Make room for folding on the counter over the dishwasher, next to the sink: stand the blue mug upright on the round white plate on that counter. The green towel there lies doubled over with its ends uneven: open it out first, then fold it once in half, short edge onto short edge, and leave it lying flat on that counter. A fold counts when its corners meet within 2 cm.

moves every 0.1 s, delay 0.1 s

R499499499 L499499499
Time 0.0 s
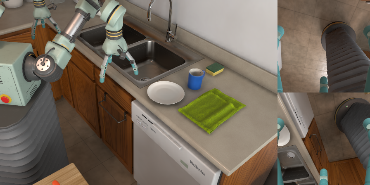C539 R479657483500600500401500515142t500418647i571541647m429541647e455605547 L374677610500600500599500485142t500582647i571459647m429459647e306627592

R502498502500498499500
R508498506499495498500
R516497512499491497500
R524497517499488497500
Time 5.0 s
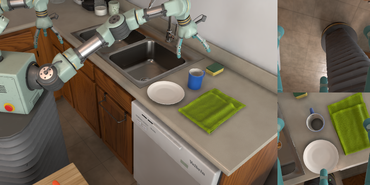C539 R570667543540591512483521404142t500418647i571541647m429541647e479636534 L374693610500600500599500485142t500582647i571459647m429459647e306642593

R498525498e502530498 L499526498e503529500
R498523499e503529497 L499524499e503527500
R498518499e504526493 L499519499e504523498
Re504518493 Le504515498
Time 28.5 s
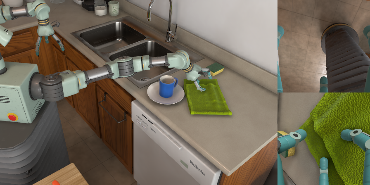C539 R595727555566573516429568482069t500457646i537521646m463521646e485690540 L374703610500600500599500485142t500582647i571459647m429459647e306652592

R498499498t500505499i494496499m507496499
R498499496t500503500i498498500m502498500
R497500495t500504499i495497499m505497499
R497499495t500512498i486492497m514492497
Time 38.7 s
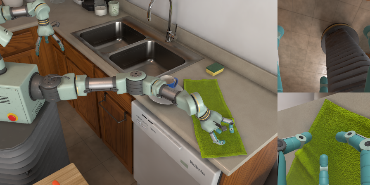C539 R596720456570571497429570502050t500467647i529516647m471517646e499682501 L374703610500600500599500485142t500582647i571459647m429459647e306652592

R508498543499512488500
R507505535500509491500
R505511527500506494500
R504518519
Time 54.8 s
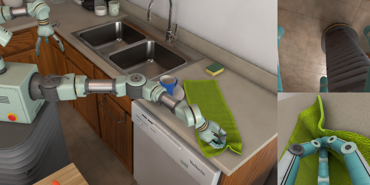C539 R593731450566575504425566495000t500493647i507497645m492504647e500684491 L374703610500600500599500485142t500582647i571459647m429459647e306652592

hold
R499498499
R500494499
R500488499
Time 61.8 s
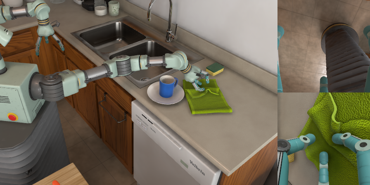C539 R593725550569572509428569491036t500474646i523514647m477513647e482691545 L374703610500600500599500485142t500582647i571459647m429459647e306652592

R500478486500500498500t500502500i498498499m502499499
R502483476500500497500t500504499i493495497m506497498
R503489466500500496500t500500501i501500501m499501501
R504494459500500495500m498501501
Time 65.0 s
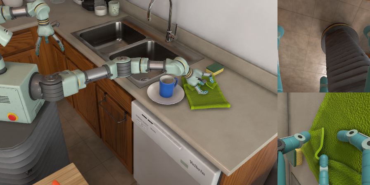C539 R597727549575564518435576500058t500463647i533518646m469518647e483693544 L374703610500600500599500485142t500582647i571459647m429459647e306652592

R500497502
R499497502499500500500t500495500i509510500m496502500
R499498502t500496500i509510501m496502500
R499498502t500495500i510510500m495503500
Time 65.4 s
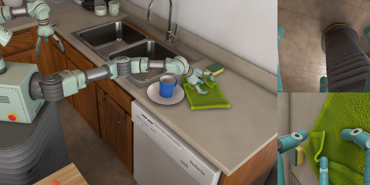C539 R598726551575564517436577499070t500458647i539522646m464521647e483693544 L374703610500600500599500485142t500582647i571459647m429459647e306652592

R499498502t500496500i509510500
R500498502500500500500t500495500i510511500m495503500
R500498501t500496500i509511500
R500498501t500495500i510511500m496502500
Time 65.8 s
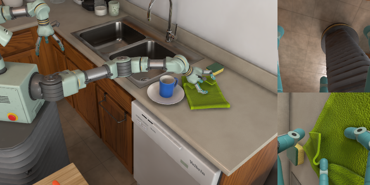C539 R598725552575564517436576499081t500452647i544525646m459524647e483692543 L374703610500600500599500485142t500582647i571459647m429459647e306652592

R500498501500500500500t500496500i510511500m496502500
R500498502t500495500i510511500m495503500
R500498502t500496500i510511499
R500498502t500496500i511512499m496502500
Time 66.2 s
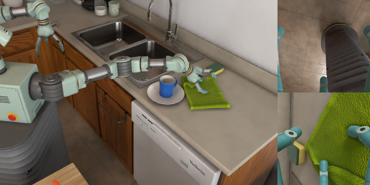C539 R598725553575564516436576498092t500447647i549528646m454526647e484692543 L374703610500600500599500485142t500582647i571459647m429459647e306652592

R500498502500501500500t500496500i511512499m496502500
Rt500495500i510512498m496503500
R500499501t500496500i510512498m496503500
R500499502t500496500i510512498m496502500
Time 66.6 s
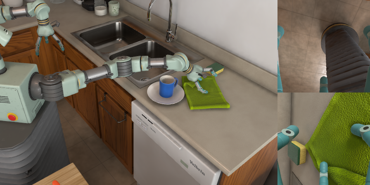C539 R598724554575564515436576498103t500441647i554531646m450529647e484692542 L374703610500600500599500485142t500582647i571459647m429459647e306652592

R500498502
R499499501i507511498
Ri505510498
R499500499i504509498
Ri503508499
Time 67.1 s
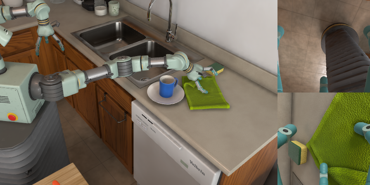C539 R599724555575564515436576498109t500439647i558533646m447530647e484691542 L374703610500600500599500485142t500582647i571459647m429459647e306652592

Ri502508499
Ri501507499
R499495499t500498500i501508499m498501500
R499487499i501507499
R498476496i500507499
R498466492500499500500i500503500
R497458485499499500500i498497501
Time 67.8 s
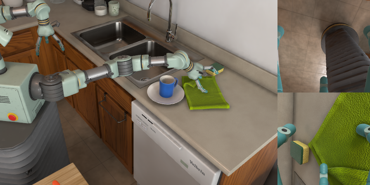C539 R599720555575564515435576498114t500437647i557539645m446531647e484688542 L374703610500600500599500485142t500582647i571459647m429459647e306652592

R497454476497498501500i497493501
R497451468496497502500i497493501
R497451462495496503500
R497453461496496504500
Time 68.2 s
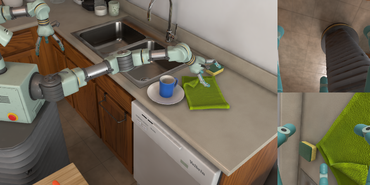C539 R598705547574566515434575494110t500437647i555533647m446531647e486678539 L374703610500600500599500485142t500582647i571459647m429459647e306652592

R497457464496497504500
R497464470497497503500
R497472476497498502500
R497480484
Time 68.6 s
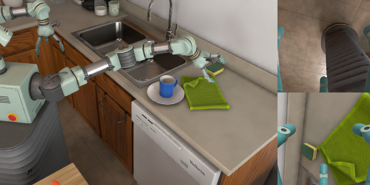C539 R598692536570570515431572488110t500437647i555532647m446531647e488669532 L374703610500600500599500485142t500582647i571459647m429459647e306652592

R498488490
hold
R498497498
hold
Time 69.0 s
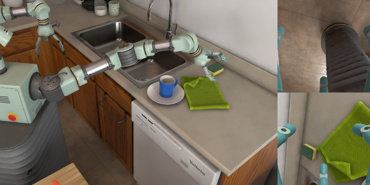C539 R597689533570570514431571487110t500437647i555532647m446531647e489667530 L374703610500600500599500485142t500582647i571459647m429459647e306652592

hold
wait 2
R498506500500500501500
R497516501499501502500
R497528502499502503500
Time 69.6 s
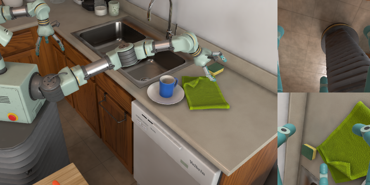C539 R597691534569571514430570487110t500437647i555532647m446531647e489668530 L374703610500600500599500485142t500582647i571459647m429459647e306652592

R497537504499502503500
R496543505499503504500
R496548505499503505500
R496548505499503505500
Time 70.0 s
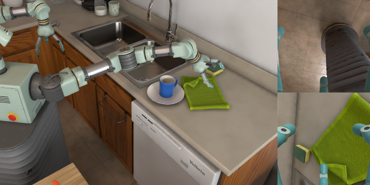C539 R597705536566574511427567488110t500437647i555532647m446531647e489676533 L374703610500600500599500485142t500582647i571459647m429459647e306652592

R496545504499503505500
R496538503499503504500
R497530502
R497523501
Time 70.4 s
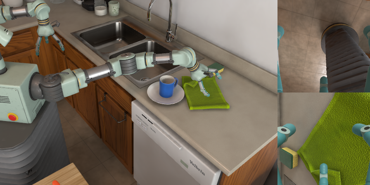C539 R596719537563577508423564490110t500437647i555532647m446531647e489683534 L374703610500600500599500485142t500582647i571459647m429459647e306652592

R497518500
R497514499
R498511499
R498506499
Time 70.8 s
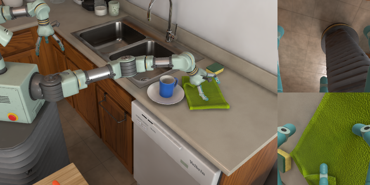C539 R596725537563577508423563490110t500437647i555532647m446531647e489687534 L374703610500600500599500485142t500582647i571459647m429459647e306652592

R498502499
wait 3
Rm500502500
R498500499500500500500m500502500
Rm500502499
hold
R499499496i500502499
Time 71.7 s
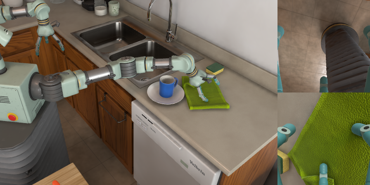C539 R596726537563578508423563490109t500437647i555530647m446530646e489687534 L374703610500600500599500485142t500582647i571459647m429459647e306652592

R500499491
R502500484m500503500
R503500478
R504499474i501503500
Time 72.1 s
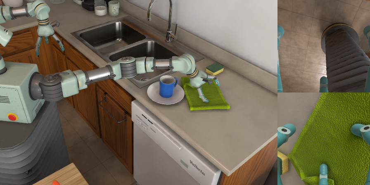C539 R597726534562578508423563490109t500437647i553530646m445531646e490687533 L374703610500600500599500485142t500582647i571459647m429459647e306652592

R504499472
R504500471i502503501
R505500471
R505500471m502502501
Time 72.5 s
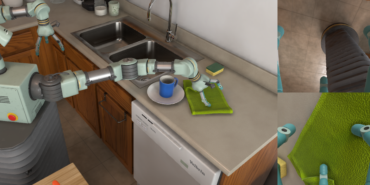C539 R598726525562578508423563490109t500437647i553531647m445531646e492687529 L374703610500600500599500485142t500582647i571459647m429459647e306652592

R505500472i502503500
R504500474i502504500
R503500477
R502500482
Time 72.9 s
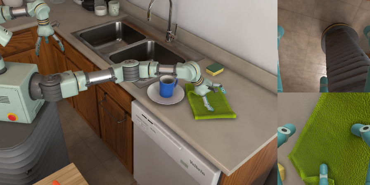C539 R599726517562578508423563490109t500437647i554531647m445531647e494686524 L374703610500600500599500485142t500582647i571459647m429459647e306652592

R501500488i503504499m502502500
hold
Rm503502500
hold
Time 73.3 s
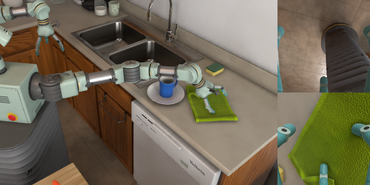C539 R600726515562578508423563490109t500437647i555531646m446531647e494686523 L374703610500600500599500485142t500582647i571459647m429459647e306652592

hold
R498497499t500508500i493497500m507497500
R498495499t500512500i489494500m510494500
R498493500500499500500i489494500m510494500
R497492500t500506500i489494500m510494500
R495492500500498501500t500503500i489494500m510494500
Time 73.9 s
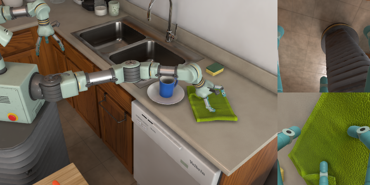C539 R600725515562578508423563490087t500448647i545526646m455526647e494685523 L374703610500600500599500485142t500582647i571459647m429459647e306652592

R494493501500497501500t500504500i490494500m510494500
R494494502499496501500t500506500i490494500m510494500
R494495502499496501500t500512500i490494500m510494500
R494496502499496502500t500512500i490494500m511494500
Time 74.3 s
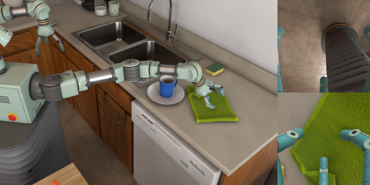C539 R599723516561579510423562487064t500454647i532519647m467519647e494684523 L374703610500600500599500485142t500582647i571459647m429459647e306652592

R494496502500496502500t500513500i490494500m511494500
R493497502500495502500t500513500i490494500m511494500
R493497503500495502500t500513500i496498500m505497500
R493498503499495502500t500506500i495498500m504497500
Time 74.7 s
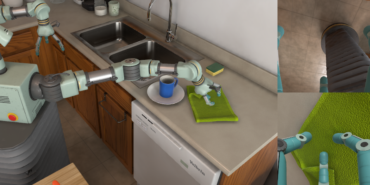C539 R597723517559580512422560483034t500471647i521512647m480512647e494683523 L374703610500600500599500485142t500582647i571459647m429459647e306652592

R493499504499495502500t500506500m502499500
R493500504499494502500t500506498i492495497m508495497
R493500504499494502500t500504500i499499500m501500500
R493499503499494502500t500501500
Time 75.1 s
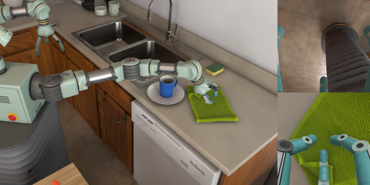C539 R595723519556582515422558477020t500480646i515509645m485508646e494682523 L374703610500600500599500485142t500582647i571459647m429459647e306652592

R492499503500494502500
R493499502500495502500
R493499503500495503500
R493499503499495502500
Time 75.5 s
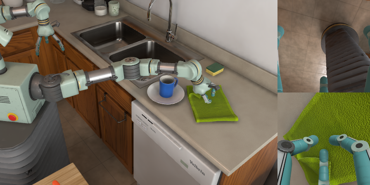C539 R594724520553583518422556472023t500480647i517510647m483510647e494682523 L374703610500600500599500485142t500582647i571459647m429459647e306652592

R493500502499495502500
R493501502499495502500
R494502502499495502500
R494502501500496502500
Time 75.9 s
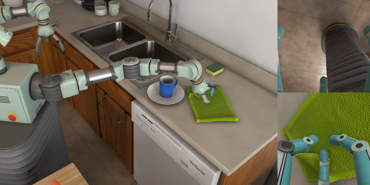C539 R592724521550585520422553467024t500480647i517510647m483510647e494682523 L374703610500600500599500485142t500582647i571459647m429459647e306652592

R494503501500497501500
R494503500500497501500
R495504500
R495504499500498501500
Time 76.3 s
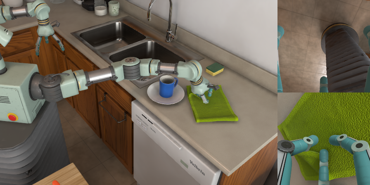C539 R591726522547585522423552464024t500480647i517510647m483510647e494682523 L374703610500600500599500485142t500582647i571459647m429459647e306652592

R495504500
R494503503
R493502507
R492501510
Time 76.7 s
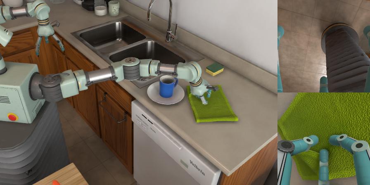C539 R589728523546586522423551463024t500480647i517510647m483510647e493683525 L374703610500600500599500485142t500582647i571459647m429459647e306652592

R492500511502500501500
R492500510506500503500
R494500508511500505500
R496501504513500506500
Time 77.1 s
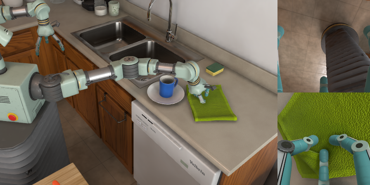C539 R587729527545586525422551464024t500480647i517510647m483510647e493683526 L374703610500600500599500485142t500582647i571459647m429459647e306652592

R498501500512500506500
R498500498508500505500
R498499499505500503500
Ri501502501
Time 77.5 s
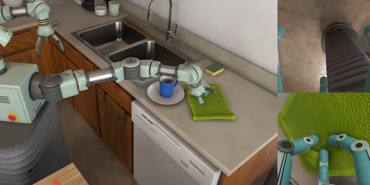C539 R587729527540585536419551471023t500480647i517508646m483510647e495682521 L374703610500600500599500485142t500582647i571459647m429459647e306652592

Ri501503501
hold
Ri501504501
R499499499t500497500i504506501m497501500
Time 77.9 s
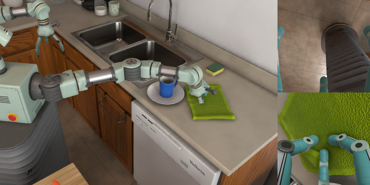C539 R587729528539584537418550472023t500480647i517508646m483510647e495682520 L374703610500600500599500485142t500582647i571459647m429459647e306652592

R498499501499499499500i505506501
R498498502498499498500t500495500i508508501m495503500
R498498503497499498500i508508502
R498498503497500498500t500495500i510510502m495503500
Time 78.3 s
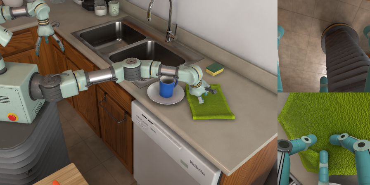C539 R587729528540584536419551470032t500475647i520511645m479512647e494682522 L374703610500600500599500485142t500582647i571459647m429459647e306652592

R498498503497500499500i510509502
R498498503497500499500t500495500i512510501m495503500
R499499502i511510501
R499499502498500499500t500495500i512511501m495503500
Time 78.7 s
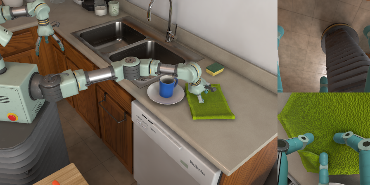C539 R587728530541585534420551468045t500470647i527515645m474515647e494682523 L374703610500600500599500485142t500582647i571459647m429459647e306652592

R499499502498500499500
R498499503t500495500i512511502m495503500
R499499503498501499500i511510502m497502500
R499499503t500495500i513511502m496503500
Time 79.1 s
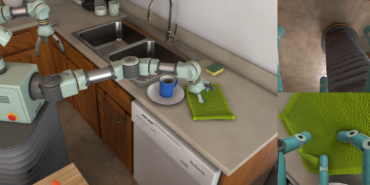C539 R587728531542585532420551467057t500464647i533518645m469518647e493682525 L374703610500600500599500485142t500582647i571459647m429459647e306652592

R499499502t500496500i512511502m497502500
R499499502499500499500t500495500i513512501m495503500
R499500501t500496500m496502500
R499500502499500499500t500495500i514512500m495503500
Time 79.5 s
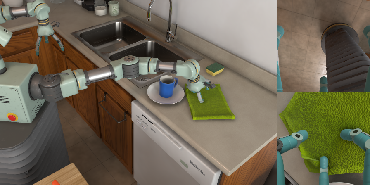C539 R587727533542585530421551467068t500459647i538522646m465521647e493682526 L374703610500600500599500485142t500582647i571459647m429459647e306652592

R499500502t500496500i512512500
R499500502t500495500i514513500m495502500
R499500502t500496500
R499500502500500500500t500495500i513513500m495503500
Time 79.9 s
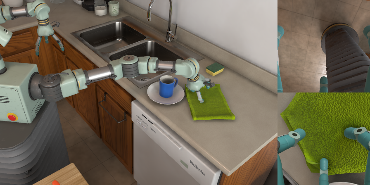C539 R587727534543585530421551466080t500453647i544525646m460523647e492682527 L374703610500600500599500485142t500582647i571459647m429459647e306652592

R499500502t500496500i512512500
R499500502500500500500t500495500i513513499m495503500
R500500502t500496500
R500500503500500499500t500494500i513513499m495503500
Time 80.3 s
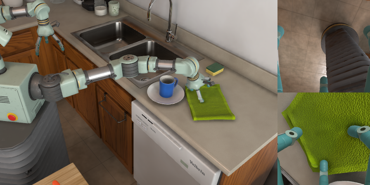C539 R587726535543586529421551465092t500448647i550528646m455526647e492682528 L374703610500600500599500485142t500582647i571459647m429459647e306652592

R499500502t500496500i511512499
R499501502t500495500i512512498m495503500
R499501502500501500500
R500501502t500495500i510512498m495503500
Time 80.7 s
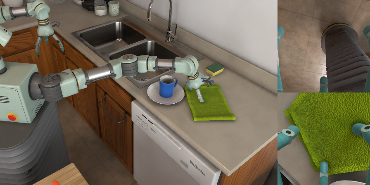C539 R587726537544586528422551465104t500442647i556532646m450529647e491682529 L374703610500600500599500485142t500582647i571459647m429459647e306652592

R500500502m497502500
R499500502t500495500i509511498m496502500
R499500502501500500500i507510498
R499500502t500495500i508510498m495503500
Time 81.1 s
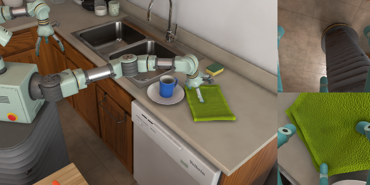C539 R587726538544586527421551465116t500437647i562535646m445531647e491681529 L374703610500600500599500485142t500582647i571459647m429459647e306652592

R499500502i505509499
R499500502t500494500i506510498m495503500
R499500502
R499500503t500495499i505509498m495503499
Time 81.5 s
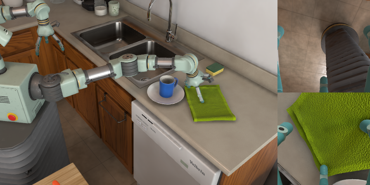C539 R587725539544586527422551464128t500430647i567538645m440535647e491681529 L374703610500600500599500485142t500582647i571459647m429459647e306652592

R499500503501500500500t500497500i503508499
R499500503t500495500i504509499m495503500
R499500503i502507499
R499500503t500495500i503508499m496502500
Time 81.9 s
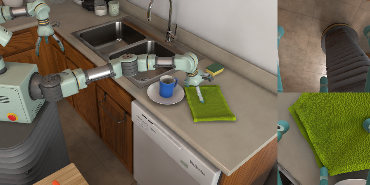C539 R587725541544586527422551464139t500425647i571541645m434538647e491681529 L374703610500600500599500485142t500582647i571459647m429459647e306652592

R499500502i501507499
R499496502501501499500i500506500
R499491501i498504500
R498486500i497503500
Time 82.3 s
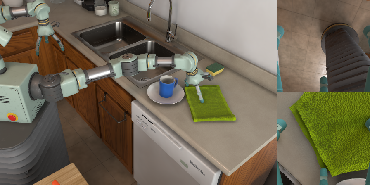C539 R587724542544586526422551464142t500421647i573545645m432539647e491681530 L374703610500600500599500485142t500582647i571459647m429459647e306652592

R498481499i496500501
R498482499501500500500t500508500i492493501m508496500
R498487499t500511500i490489501m511494500
R499493499t500510500i491490501m510494500
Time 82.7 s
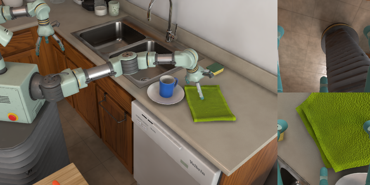C539 R587719542544586527422551465128t500429647i564539647m439535647e491678529 L374703610500600500599500485142t500582647i571459647m429459647e306652592

R499497501501500499500t500507500i491492500m510494500
R500498502501500498500t500504500i490494500m510494500
R501498503501501497500t500504500i490494500m510494500
R502498504500501497500t500505500i490494500m510494500
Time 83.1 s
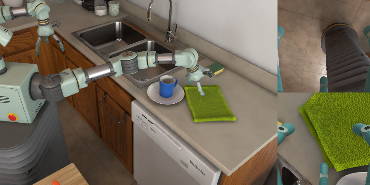C539 R588719543546585527423553465104t500436647i552530647m451528647e491678530 L374703610500600500599500485142t500582647i571459647m429459647e306652592

R502498504500501497500t500507500i490494500m510494500
R503498504500501497500t500509500i490494500m504498500
R504498505500501496500t500509500i491495500m504498500
R504498506501501496500t500509500i496498500m504498500
